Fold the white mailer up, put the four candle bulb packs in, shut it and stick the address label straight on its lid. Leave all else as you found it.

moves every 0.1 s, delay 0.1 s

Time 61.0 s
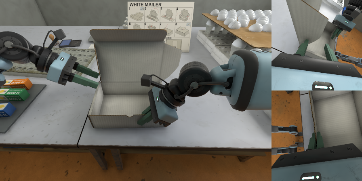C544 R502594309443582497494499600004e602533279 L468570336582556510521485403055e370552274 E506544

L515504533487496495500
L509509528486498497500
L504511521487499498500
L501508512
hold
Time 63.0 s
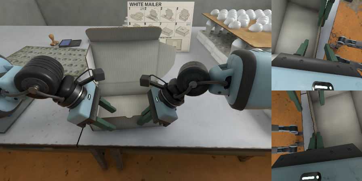C544 R502594309443582496492499600003e602533280 L483590307557582505508501400055e377549282 E506544

L508512501
hold
hold
hold
R500500500500500501540 L500500500500500500460
R500500500500500501540 L500500500500500500460
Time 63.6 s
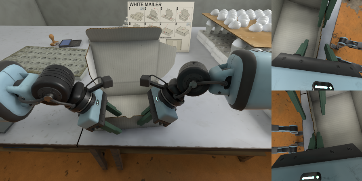C544 R502594309443582496492499600003e602533280 L486594308557582505508501400055e380552284 E506544

R500500500500500500540 L500500500500500500460
R500500500500500500529 L500500500500500500466
hold
hold
hold
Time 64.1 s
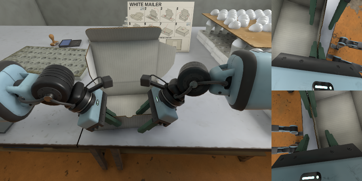C544 R502594309443582496492499600056e602533280 L486594308557582505508501400003e380552284 E506544

hold
R505494500
R512483501
R521472503
R529464505
R536467511500500501500
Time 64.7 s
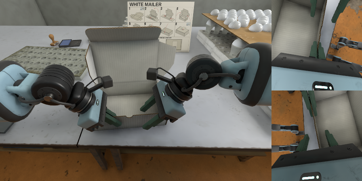C544 R507587309442582496492499600056e606531276 L486594308557582505508501400003e380552284 E506544

R541476519500500503500e523502482
R544486525499500505500e521507484
R546491530499500506500e516510487
R542493533498500506500
R533493536498500505500
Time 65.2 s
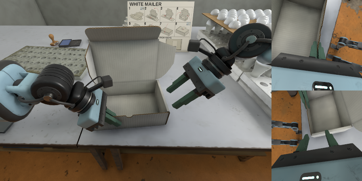C544 R530576320437578495492499600056e618532267 L486594308557582505508501400003e380552284 E506544

R521495540497500505500
R508495545496500504500
R499497546496500503500 L500500500
R495498541496500503500
R492501532497501502500
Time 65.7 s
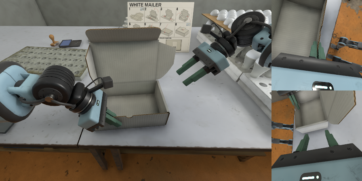C544 R540573343430571491491505600056e607538277 L486595308557582505508501400003e380553284 E506544

R483507518
R478511505
R483509493502500500500
R490505483503501502500e523500488
R496502473504502503500e536499479
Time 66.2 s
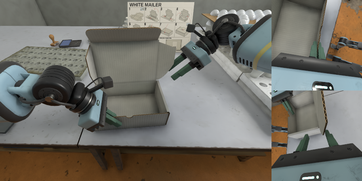C544 R532576350429569489492507599056e597541283 L486595308557582505508501400003e380553284 E506544

R495499468504503504500e536500478
R486496470501504506500e528502480
R475495477497505508500e512503492
R469492489494505508500
R468489502492505508500
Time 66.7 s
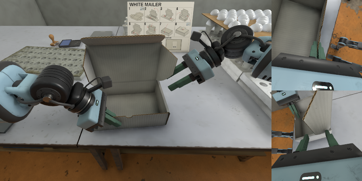C544 R526575336422563497499503600056e611540274 L486594307558581506508501400003e379552284 E506544

R469488514491505507500
R472491524490505505500
R476498530488505504500
R481505531486504502500
R487509526485502500500
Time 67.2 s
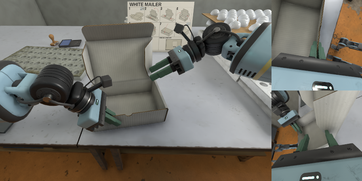C544 R512570344416554495508521597055e599542282 L485594308557582507510501401003e380552284 E506544

R493511520487501499500
R498508511
R500506504498501499500
hold
hold
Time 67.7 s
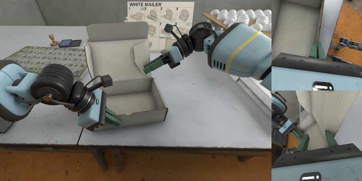C544 R508572352415552488510537593054e585544288 L485594308557582507510501401004e380552285 E506544

L500500501500500500500
hold
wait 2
L500500501500500500500
hold
hold
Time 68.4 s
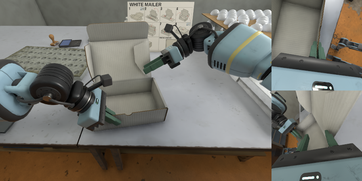C544 R508572352415552489510537593054e585544288 L485593309557582508512501401003e380552285 E506544

hold
R502505488503497498500 L500501500500501500540
R503504473508495497500 L500501500500501500540
R503501461512493497500 L501501500501501500540
R504496454514491497500 L501500500501501500530
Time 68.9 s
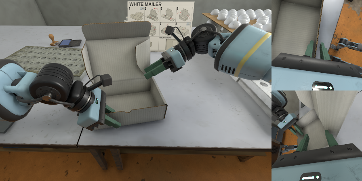C544 R509573344417555489506528596056e592543285 L485593308557582507512501401029e379552284 E506544

R507495454515490495500 L499494498500503502500
R513496459514491493500e530484480 L496483497499504507500
R525495469511493490500e526480480 L490471497498502512500
R540493482508495486500e522477480 L483462499498500514500
R552492493506497482500 L472461502498500511500
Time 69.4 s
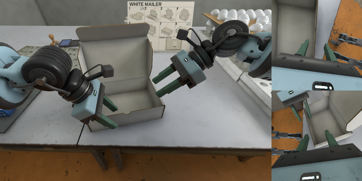C544 R517570324427568492493504600056e610536274 L482584307546589504508501400052e382546286 E506544

R559491502504499480500 L459468505
R554490509503500482500e507480488 L447474507
R540491514501500488500e500484495 L438478509500499500500
R524494512500500493500e497491500 L433485509501499502500
R510498506e497499503 L431494509501498505500
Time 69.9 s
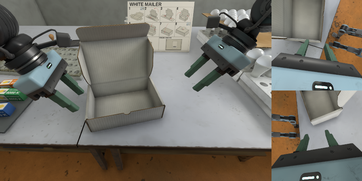C544 R543565327448586496493500600056e616525267 L456569311540592504509500400052e370539275 E506544

Re498499502 L429500509500497508500
L428502509500497509500
L427502510501497509500
L428503510501497510500
L427503509501497510500
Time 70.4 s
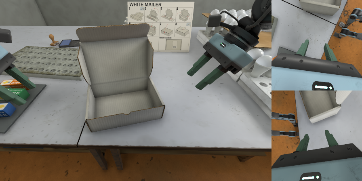C544 R544565328450586496492500600056e616525267 L417569316527596507513503401052e358541256 E506544

L428502509501497510500
L427502510501497510500
L427503510501496510500
L429503509501496510500
L430502509501497510500
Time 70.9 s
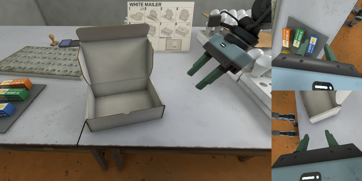C544 R544565328450586496492500600056e616525267 L378569321509599509518508402052e355542246 E506544

L439502508500498508500
L455502506500498506500
L472501505501498505500
L488500503
hold
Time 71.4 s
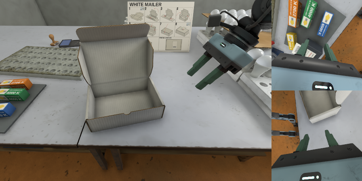C544 R544565328450586496492500600056e616525267 L353570324499599510521510403052e354542246 E506544

hold
hold
L500501500
hold
L500501500
hold
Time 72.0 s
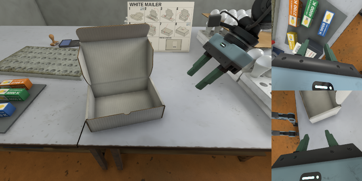C544 R544565328450586496492500600056e616525267 L353570324498599510521511403052e354542246 E506544

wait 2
B504500497
B517498490
B532496481
B542494476
B544494475
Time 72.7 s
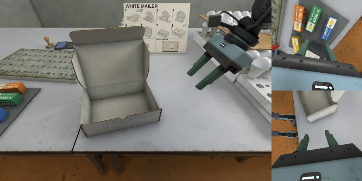C544 R544565328450587497492500600056e616525268 L353570324498599511521511403052e355542247 E506544

B535496479
L499499498 B519498488
R499498497
hold
hold
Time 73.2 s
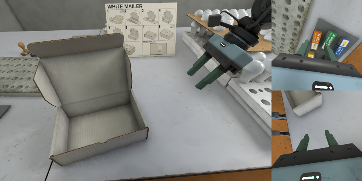C544 R544566327450586496492500600056e616525266 L353570324498599510521510403052e354542245 E506544

hold
hold
hold
hold
hold
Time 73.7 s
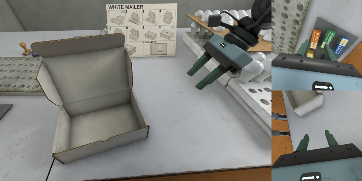C544 R544565328450586496492500600056e616525267 L353570324498599510521511403052e354542246 E506544

hold
E511502
E536505
E567510
E589513
E591514
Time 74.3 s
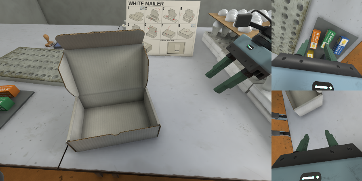C545 R560565318450586505510500600056e620524246 L371570348500599511504511401052e359542271 E516545

E570510
hold
hold
hold
hold
